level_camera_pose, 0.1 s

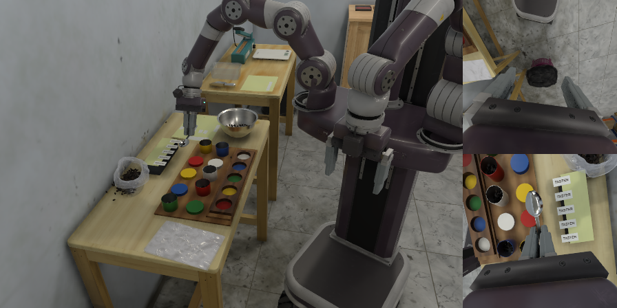R -175 652 1132, -11 90 -42, -97 -1 25, 9. L 234 477 617, 0 100 1, 78 0 -63, 94. Base. Camera 755, -2 55 83, 100 4 0
R456663533489590458403499525009 L559619404500600501578500437094 B500500500

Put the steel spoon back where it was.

R456663534489590458403500525004 L558619405500600500578500437094 B478468500
